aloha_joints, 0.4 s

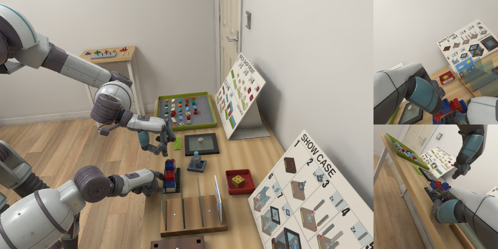R joints 26 37 -32 120 31 -49 -1, 581 -87 -1, 26 11 -96, 69 67 26, 0, tips 45 95 117, 40 136 149, 7 50 80. L joints 61 33 -68 125 -3 -91 79, 634 5 132, 34 -5 -94, -93 -11 -34, 0, tips 44 -64 105, 27 -51 150, 9 -54 94. Torso joints 503. Camera 809 -729 690, -11 85 -52, 99 8 -8
[1.071, 0.572, -1.186, 2.180, -0.057, -1.586, 1.371, 0.00, 0.044, -0.064, 0.105, 0.027, -0.051, 0.150, 0.009, -0.054, 0.094, 0.453, 0.649, -0.553, 2.089, 0.541, -0.859, -0.026, 0.00, 0.045, 0.095, 0.117, 0.040, 0.136, 0.149, 0.007, 0.050, 0.080, 0.503]

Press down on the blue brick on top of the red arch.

[1.052, 0.570, -1.194, 2.156, -0.080, -1.559, 1.379, 0.00, 0.033, -0.054, 0.104, 0.026, -0.058, 0.149, 0.009, -0.054, 0.093, 0.478, 0.637, -0.576, 2.071, 0.525, -0.928, -0.025, 0.00, 0.045, 0.096, 0.117, 0.040, 0.120, 0.155, 0.007, 0.050, 0.080, 0.502]
